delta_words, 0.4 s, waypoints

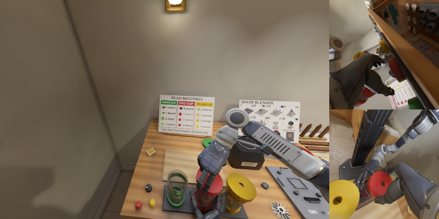R 169 424 225, 1 100 0, -76 0 -65, 83, tips 14 -1 125, 25 97 126, 5 98 125, -10 43 56, -22 42 51. L 168 548 219, 8 18 98, -100 0 8, 88, tips 15 5 124, 21 -98 125, 4 -98 125, -12 -99 121, -28 -98 106. Base. Camera 614, 0 50 87, 100 0 0

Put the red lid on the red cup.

R down 17 near 1 tipaway 0 close 15t507565482i497465499m500466495r500500500l501499501 L right 0 close 13t500493500i500509500m500507500r500507500l500506503 B500500500
